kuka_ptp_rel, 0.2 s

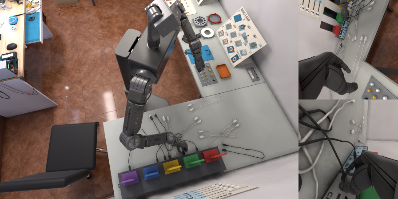R joints 7 59 -55 97 151 34 -141, 443 -351 823, 44 -53 -72, 75 66 -3, 16, tips 13 20 104, 13 59 105, 6 37 61, -8 34 54, -18 33 49. L joints -41 68 2 138 38 -35 -23, 336 256 968, 39 18 -90, -42 91 0, 16, tips 13 -19 105, 13 -59 105, 5 -36 62, -8 -34 55, -18 -33 50. Torso joints 858. Base. Camera 278 -554 2103, -16 34 -93, 91 40 -1

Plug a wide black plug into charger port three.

R: PTP_REL {A1 -0.71, A2 2.67, A3 -0.63, A4 6.39, A5 1.78, A6 3.81, A7 -1.30}
R: GRIP(15.4)
L: PTP_REL {A1 -0.08, A2 0.00, A3 0.06, A4 0.00, A5 -0.01, A6 0.03, A7 -0.01}
